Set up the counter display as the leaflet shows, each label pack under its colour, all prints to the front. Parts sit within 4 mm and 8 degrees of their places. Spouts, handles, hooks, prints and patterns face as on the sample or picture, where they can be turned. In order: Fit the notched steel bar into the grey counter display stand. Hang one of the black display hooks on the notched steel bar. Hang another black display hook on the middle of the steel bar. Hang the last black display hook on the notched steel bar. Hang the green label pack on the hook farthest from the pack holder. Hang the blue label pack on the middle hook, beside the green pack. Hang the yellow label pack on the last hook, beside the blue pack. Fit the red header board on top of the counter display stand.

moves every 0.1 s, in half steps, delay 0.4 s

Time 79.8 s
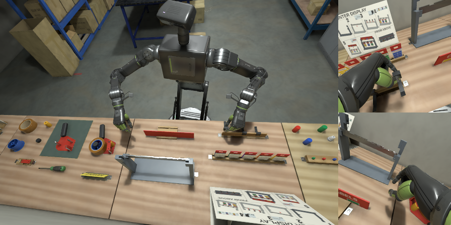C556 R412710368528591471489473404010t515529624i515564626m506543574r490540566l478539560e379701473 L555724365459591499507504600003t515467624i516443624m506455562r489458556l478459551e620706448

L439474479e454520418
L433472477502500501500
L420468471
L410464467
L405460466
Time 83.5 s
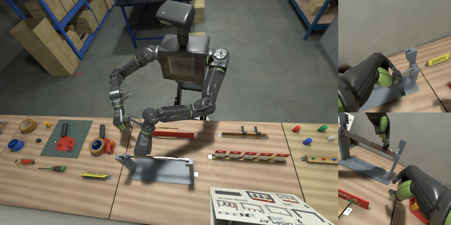C556 R411710368528591471489473404010t515529624i515564626m506543574r490540566l478539560e379701473 L434693324459591501508503600003t515467624i516443624m506455562r489458556l478459551e524677376

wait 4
L504500495
L503502490e494488498
L502500489e494484498
L502502491e494486498
L503506497e497492497
L504512501500498500500e503494497
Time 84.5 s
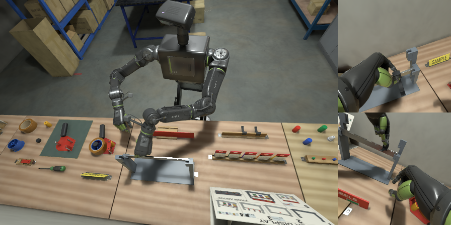C556 R411710368528591471489473404010t515529624i515564626m506543574r490540566l478539560e379701473 L434693323459591501508503600003t515467624i516443624m506455562r489458556l478459551e524677376

L503516503e504498498
L505516504500500500500e504500498
L505514504e501500498
L502510504e501494498
L500506506e498492499
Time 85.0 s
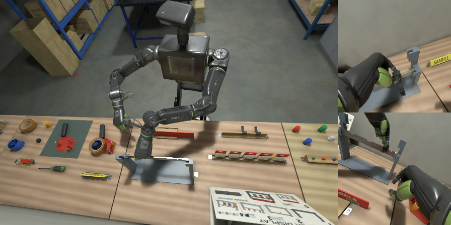C556 R411710368528591471489473404010t515529624i515564626m506543574r490540566l478539560e379701473 L434695321460591500507503600003t515467624i516443624m506455562r489458556l478459551e525675375

L499502504e493490499
L500502503
L504504501
hold
Lt501493498i501506498
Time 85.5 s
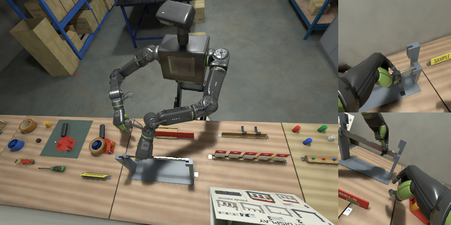C556 R411710368528591471489473404010t515529624i515564626m506543574r490540566l478539560e379701473 L434699321460592500507503600002t515466624i516442624m506455562r489458556l478459551e526674374

L504498501t500498499i500502499
Lt500501500i500499500
Lt500503500i500497500
Lt500504500i500496500
L503496503
Li499497500m500501503r500501502l500501501
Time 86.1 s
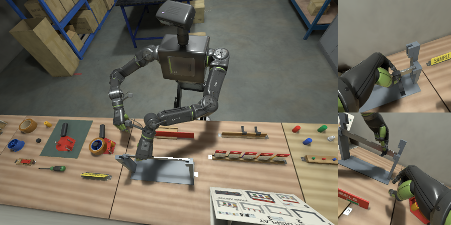C556 R411710368528591471489473404010t515529624i515564626m506543574r490540566l478539560e379701473 L434700321460591500507503600003t515467624i516442624m506455562r489458556l478459551e527674374

Lt500502501i499497501m500501504r500501504l500501503
Li499497501m500501508r501503505l501503504
L503494500t500501500r500501506l501501505
L503480500i500499500m500500504
L503466508m500500502r500499503l501500503
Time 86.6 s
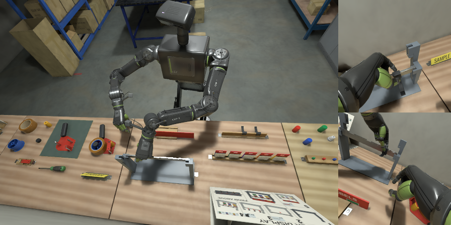C556 R411710368528591471489473404010t515529624i515564626m506543574r490540566l478539560e379701473 L434700321460592500507503600010t515471624i516437624m506456564r490458557l478459551e527674374

L505462534m500500502r500500502l500500502
L513464559t500502500i500498500m500500502r500500502
L531472577m500500502r500500502l500500502
L552486581m500500502
L579502562e575520486
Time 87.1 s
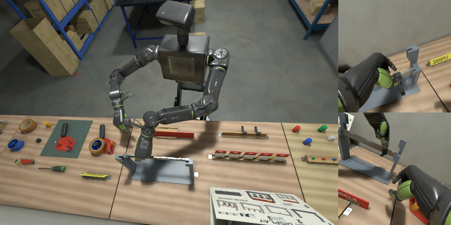C556 R411710368528591471489473404010t515529624i515564626m506543574r490540566l478539560e379701473 L434695322460591500507503600012t515472624i515434625m507457571r490459564l479461558e526672374

L598514539
L608520524
L609520520
L609520520
L609520520500500497500e605516516
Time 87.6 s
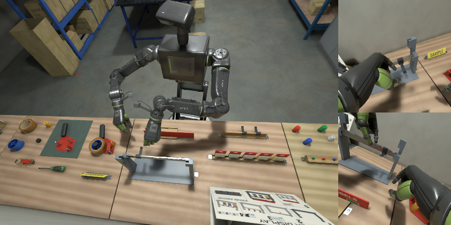C556 R411710368529591471489473404010t515529624i515564626m506543574r490540566l478539560e379701473 L447691340459591499507504600015t515474624i515432625m507457574r490459566l478461560e540675371

L609520520e607510523
L608520519e609510533
L609520517
L608520516
L606520517
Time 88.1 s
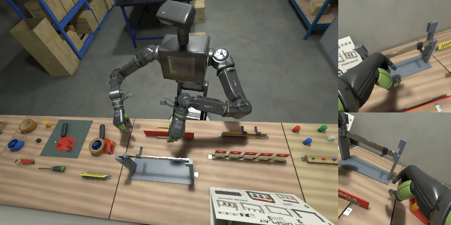C556 R411710368529591471489473404010t515529624i515564626m506543574r490540566l478539560e379701473 L476697345459591499507504600015t515474624i515432625m507457574r490459566l478461560e568682372

L607518520
L607518520
L606518517
L605518516
L603518518500500500500
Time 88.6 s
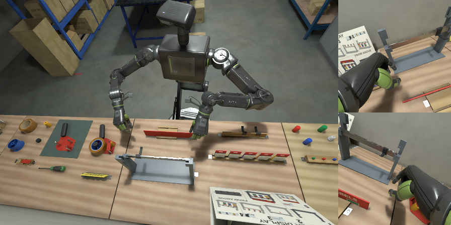C556 R412710368528591471489473404010t515529624i515564626m506543574r490540566l478539560e379701473 L506703349460591499507504600015t515474624i515432625m507457574r490459566l478461560e598683385

L603518518499500502500
L606518517
L606518517
L605518516e517424591
L602520516
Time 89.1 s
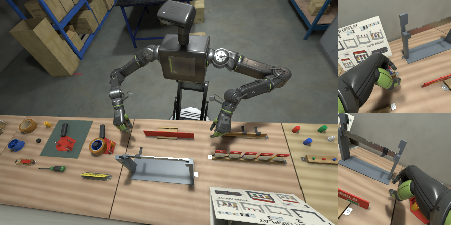C556 R412710368528591471489473404010t515529624i515564626m506543574r490540566l478539560e379701473 L535709353459591499507504600015t515474624i515432625m507457574r490459566l478461560e623672411

L599524516499498502500
L589532519
L577536521
L566542522
L558544521
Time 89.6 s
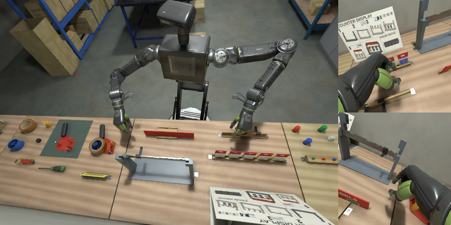C556 R412710368528591471489473404010t515529624i515564626m506543574r490540566l478539560e379701473 L564715357459591499507504600015t515474624i515432625m507457574r490459566l478461560e631649437

L545540518498500499500
L531532516
L521522513
L511512509
L505506504
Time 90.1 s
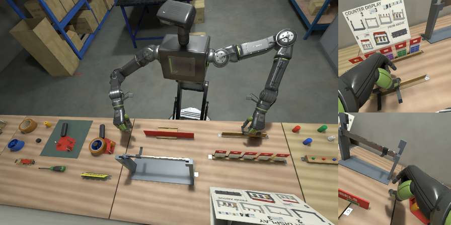C556 R412710368528591471489473404010t515529624i515564626m506543574r490540566l478539560e379701473 L583727363459591499506504600015t515474624i515432625m507457574r490459566l478461560e631642445

hold
L499498502
hold
hold
hold
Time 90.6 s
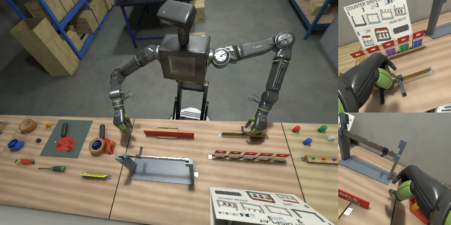C556 R412710368528591471489473404010t515529624i515564626m506543574r490540566l478539560e379701473 L588732365459591498507505600015t515474624i515432625m507457574r490459566l478461560e632647449

hold
L499498502
hold
L497498500
hold
L499498502
hold
L499506502
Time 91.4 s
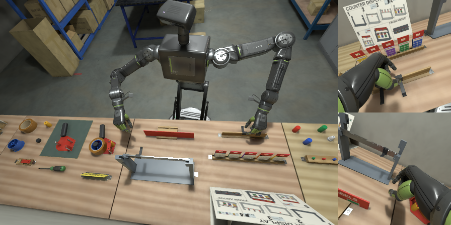C556 R412710368528591471489473404010t515529624i515564626m506543574r490540566l478539560e379701473 L587731365459591498507505600015t515474624i515432625m507457574r490459566l478461560e632647449

L497520500500502500500
L496530499
L497532497500502500500
L500528500t500495500i500505500
L502520501
L497512503i500505500
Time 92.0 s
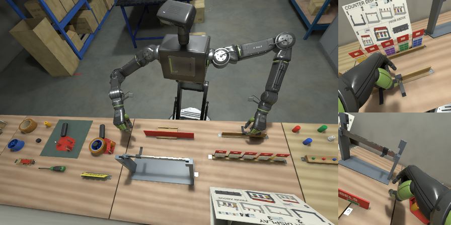C556 R412710368528591471489473404010t515529624i515564626m506543574r490540566l478539560e379701473 L587734365459591499507505600015t515474624i515432625m507457574r490459566l478461560e632648447

Lt500496500i500505500
Li500505500
L502498501t500497500
Lt500499499i500502499
Lt501495498i501505498m500500499r500500498l501500498
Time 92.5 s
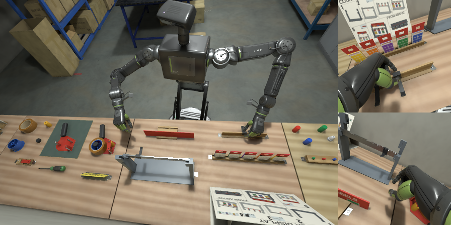C556 R412710368528591471489473404010t515529624i515564626m506543574r490540566l478539560e379701473 L586741364459591499509505600008t515470624i515436625m507457574r490459566l478461560e633652444

L500492500t501491497i501509497m500500497r500500497
L499482502t501490497l501500497
L499476502i501508497m500500497r500500497l501500497
L499476502m500500497r500500497
L499478502m500500497l501500498
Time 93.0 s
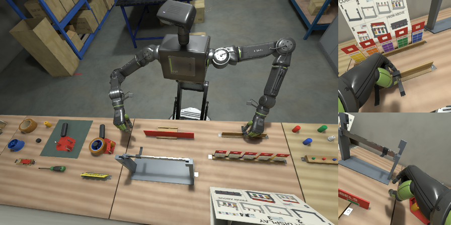C556 R412710368528591471489473404010t515529624i515564626m506543574r490540566l478539560e379701473 L587741364459591499508505600003t515468624i516441625m507457574r490459566l479461559e633652444

L499482502m500500497r500500497l500500498
L499488502m500500497l500500498
hold
Lm500500497r500499497l500499498
hold
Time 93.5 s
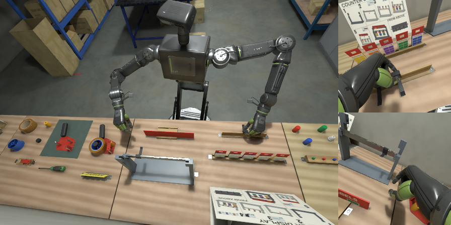C556 R412710368528591471489473404010t515529624i515564626m506543574r490540566l478539560e379701473 L587736364460591499508505600002t515467623i516443624m507456569r490460561l479461555e632650446

hold
L490486502m500499498r500499499l500499499
L480470504
L464456506
L445452503500502500500r499499499l500499499e489456485
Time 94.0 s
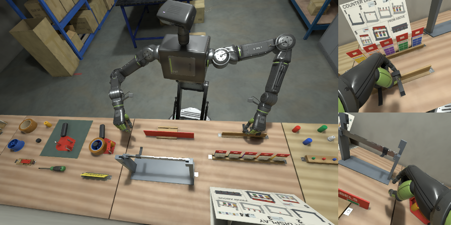C556 R412710368528591471489473404010t515529624i515564626m506543574r490540566l478539560e379701473 L587735364459591499508505600002t515466623i516442624m507456565r490459557l479460552e632649447

L437462496e496490486
L438472489
L441478486
L431476483
L413472478502500501500
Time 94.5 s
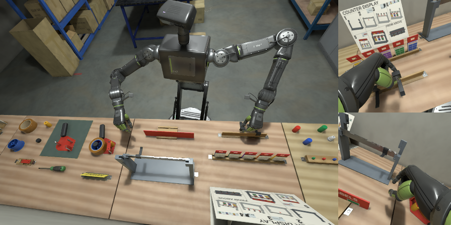C556 R412710368528591471489473404010t515529624i515564626m506543574r490540566l478539560e379701473 L579727365460591499509505599002t515466623i516442624m507455563r490458556l478459551e630641445

L405470476
L403470475
L402470476
L402470476
L403470475501500498500
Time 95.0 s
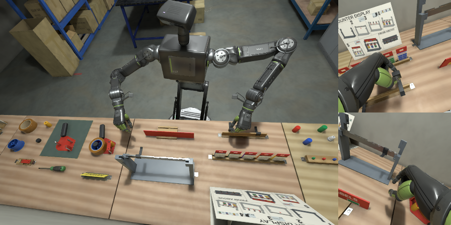C556 R412710368528591471489473404010t515529624i515564626m506543574r490540566l478539560e379701473 L560719360459591500509505599002t515466623i516442624m507455563r490458556l478458550e632651438

L405468476
L405468476e431542399
L405470476
L403470475
L403470475
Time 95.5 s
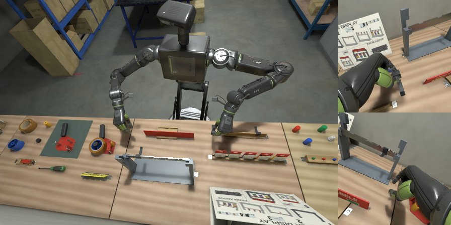C556 R412710368528591471489473404010t515529624i515564626m506543574r490540566l478539560e379701473 L533711353459591500509504600002t515466623i516442624m507455563r490458556l478458550e624670412

L403468475
L405468476500500500500
L407472473
L411474469e410488457
L424478466
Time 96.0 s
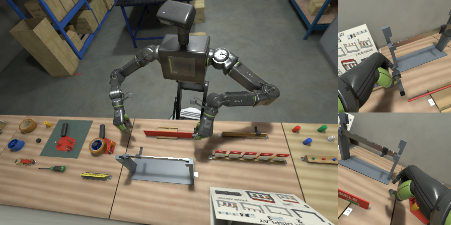C556 R412710368528591471489473404010t515529624i515564626m506543574r490540566l478539560e379701473 L506703346459591500508503600002t515466623i516442624m507455563r490458556l478458550e602679386

L436482467
L443486465
L447486460
L449488459
L451490458
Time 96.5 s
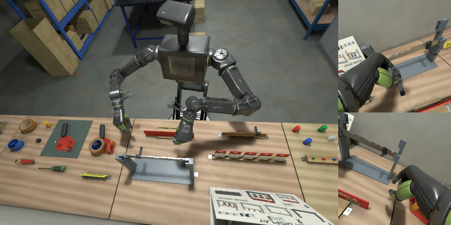C556 R411710368528591471489473404010t515529624i515564626m506543574r490540566l478539560e379701473 L480696338460592501509503600002t515466623i516442624m507455563r490458556l478458550e576677373

L457492464
L467494471
L479494479
L488494487
L495494493
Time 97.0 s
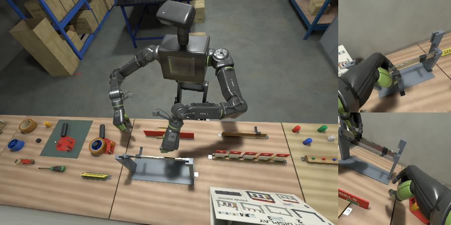C556 R411710368528591471489473404010t515529624i515564626m506543574r490540566l478539560e379701473 L465693326460592501509503600002t515466623i516442624m507455563r490458556l478458550e558675369

L498496499
hold
hold
hold
hold
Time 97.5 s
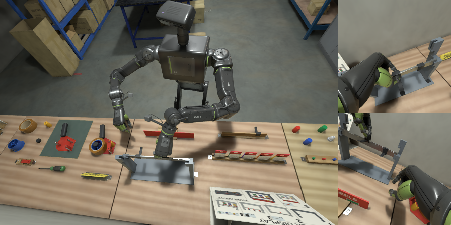C556 R411710368528591471489473404010t515529624i515564626m506543574r490540566l478539560e379701473 L458692321460592501509503600002t515466623i516442624m507455563r490458556l478458550e551673369

L504498501
L506498502502500501500e506494500
L506498502
hold
hold
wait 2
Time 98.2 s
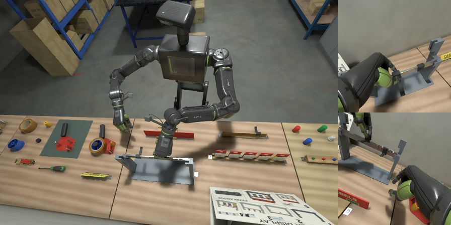C556 R411710368528591471489473404010t515529624i515564626m506543574r490540566l478539560e379701473 L458692321459591501509503600002t515466623i516442624m507455563r490458556l478458550e551672369

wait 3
L502500494498498499500
L502502489
L502502489
L503502490500498500500
L504506495
L502512501
L503516503
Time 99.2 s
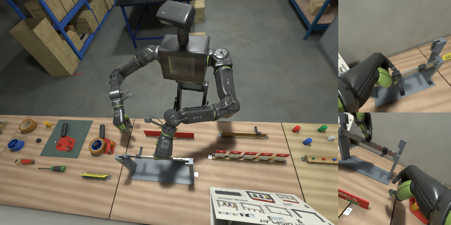C556 R411710368528591471489473404010t515529624i515564626m506543574r490540566l478539560e379701473 L458693319460592500508503600002t515466623i516442624m507455563r490458556l478458550e551672369

L503518503
L503514503
L502510504
L500506506
L499502504
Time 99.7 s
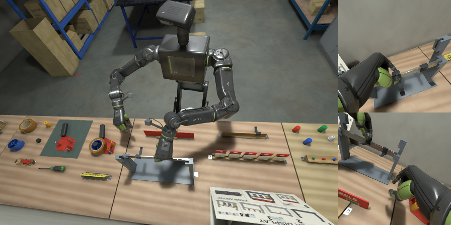C556 R411710368528591471489473404010t515529624i515564626m506543574r490540566l478539560e379701473 L458697318460592500507503600002t515466623i516442624m507455563r490458556l478458550e550674369

L500502503
L503504500
L506504500
L504500501t501493498i501506498
Lt500498500i500502500
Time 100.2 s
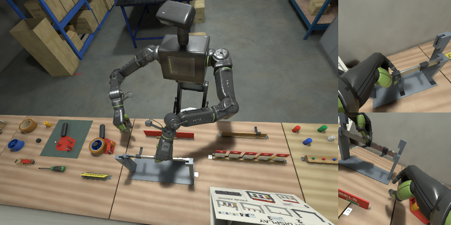C556 R411710368528591471489473404010t515529624i515564626m506543574r490540566l478539560e379701473 L458699318460592500507503600002t515466623i516442625m507455563r490458556l478458550e550675369

L502494501t500501500i500499500
Lt500503500i500497500
Lt500503500i500497500
hold
Li499497500m500500502r500501502l500501501
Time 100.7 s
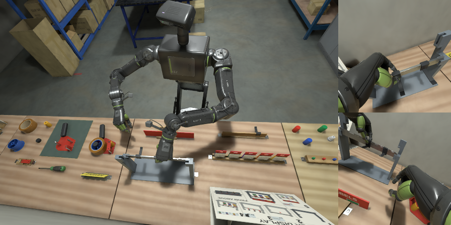C556 R411710368528591471489473404010t515529624i515564626m506543574r490540566l478539560e379701473 L458700318460592500507503600003t515467624i516442625m507455563r490458556l478458550e550676370

Lt500502500i499496500m500503504r501503503l501502505
Lm499501507r500502506l500501504
L503496503t500502501m499500504r500501504l501502504
L503482503i500499501m500500503r500500503l501501504
L503466505i500499500m500500502r500500502l501501504
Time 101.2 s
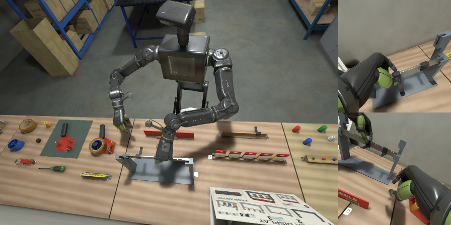C556 R411710368528591471489473404010t515529624i515564626m506543574r490540566l478539560e379701473 L458700318460592500507503600008t515470624i515438625m507455564r490458557l478459551e550676370

L505460528r500500502l500499503
L511464554t501502500i500499500m500500502r500500502l500500502
L528474574500500497500m500500502r500500502e533494499
L548486583500500494500t500502500i500499500m500500502r500500502e550494500
L572500567499500492500m500500502
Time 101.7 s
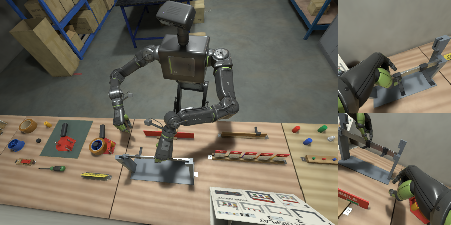C556 R411710368528591471489473404010t515529624i515564626m506543574r490540566l478539560e379701473 L458695319460592500507503600012t515472625i515434625m506457570r490460563l479461558e550674369

L593512543499500489500m500500502
L603518525499502489500m500499502
L605518519500502487500
L605520519500500487500
L602518519499500486500e583496529
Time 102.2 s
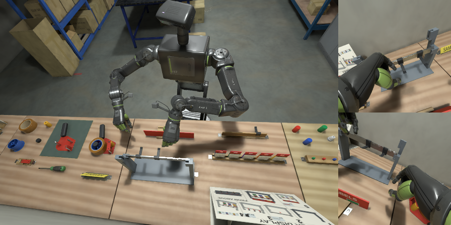C556 R411710368528591471489473404010t515529624i515564626m506543574r490540566l478539560e379700473 L470691337464593498507504600014t515474625i515432625m507457573r490460565l478461560e561673369

L602518519499502486500e585494536
L602518519498502487500e586498544
L602520519499500489500e585498552
L602518519500500487500e581492556
L601520518499500486500e577488561
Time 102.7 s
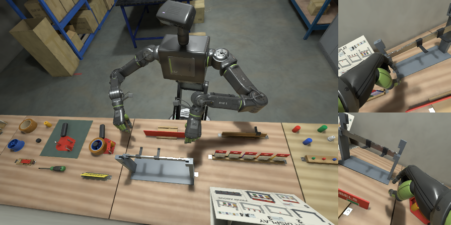C556 R411710368528591471489473404010t515529624i515564626m506543574r490540566l478539560e379701473 L499697342475597497508505600015t515474625i515432625m507456574r490460565l479461560e585674375

L601518518498500487500
L599518519499500489500
L599518519499500489500
L601518518498500487500
L601518518498500487500
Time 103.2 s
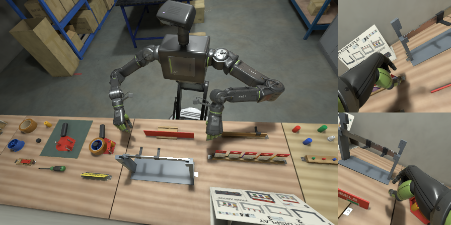C556 R412710368528591471489473404010t515529624i515564626m506543574r490540566l478539560e379701473 L527703346487599495509506599015t515474625i515432625m507456574r490460565l479461560e608672390

L599518519500500487500
L599518519500500487500
L598518518498500487500
L598518518498500487500
L599522519499500489500
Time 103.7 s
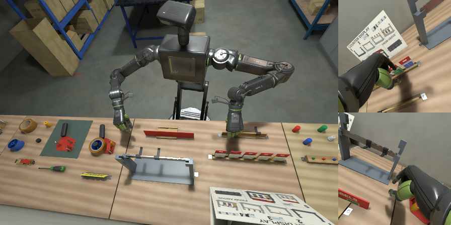C556 R412710368528591471489473404010t515529624i515564626m506543574r490540566l478539560e379701473 L556709350498600494509506599015t515474625i515432625m507456574r490460565l479461560e626666414

L595526521498500490500
L582532521498500493500e502472559
L571538521500500494500e501482548
L561542521
L554544520498500499500
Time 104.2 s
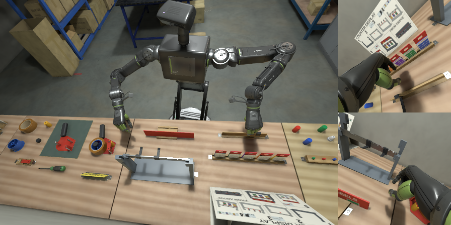C556 R412710368528591471489473404010t515529624i515564626m506543574r490540566l478539560e379701473 L584715355510599493510506599015t515474625i515432625m507456574r490460565l479461560e632655438

L543538518
L530530515
L519520508
L510512506
L505506504
